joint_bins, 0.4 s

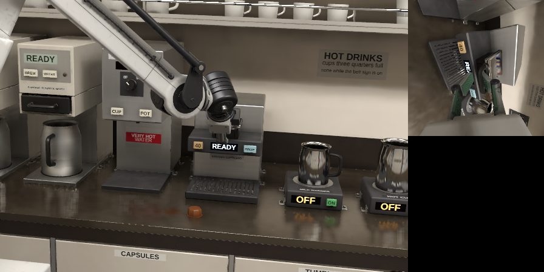R joints 52 25 129 47 61 25, 605 -481 187, 81 0 -59, 59 0 81, 15. Torso joints 336. Camera -783 -605 534, 96 12 -24, 14 -99 4

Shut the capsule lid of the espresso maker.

129 121 120 129 129 127 18 128
